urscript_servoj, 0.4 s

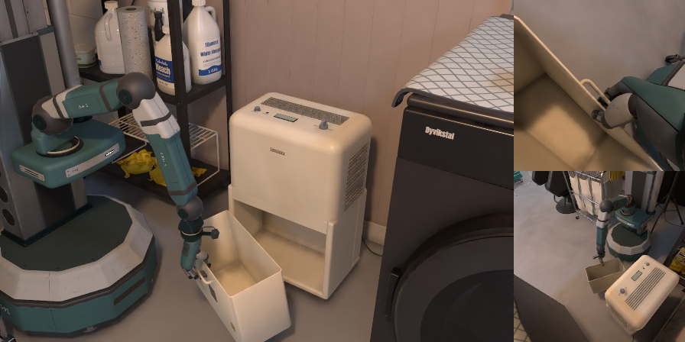R joints -9 61 102 16 121, 535 99 264, 23 56 -80, -29 -74 -61, 2, tips 16 48 121, 20 65 124, 4 65 124. Torso joints 215. Camera 1381 -863 1366, -49 71 -51, 83 56 0
servoj([-0.1610, 1.0699, 1.7849, 0.2768, 2.1069])
rq_move(249)
set_thumb([0.016, 0.048, 0.121])
set_index([0.020, 0.065, 0.124])
set_middle([0.004, 0.065, 0.124])
set_torso([0.215])

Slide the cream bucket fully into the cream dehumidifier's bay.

servoj([-0.2080, 1.1307, 1.6350, 0.3414, 1.9030])
rq_move(255)
set_thumb([0.016, 0.070, 0.108])
set_index([0.020, 0.043, 0.116])
set_middle([0.005, 0.054, 0.119])
